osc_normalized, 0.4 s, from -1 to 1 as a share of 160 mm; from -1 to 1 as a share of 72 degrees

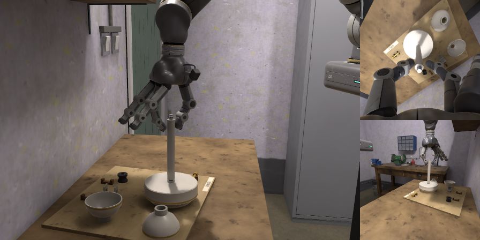R 661 0 239, 4 1 -100, 93 37 4, 28, tips 0 -26 176, 30 125 157, 0 24 178, -30 125 157. Camera 856 937 482, -22 -94 -24, -97 23 1

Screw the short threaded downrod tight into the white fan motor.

[-0.005, 0.003, 0.004, -0.003, 0.001, 0.687, 0.64, 0.000, 0.000, 0.000, 0.000, 0.000, 0.000, 0.000, 0.000, 0.000, 0.000, 0.000, 0.000]
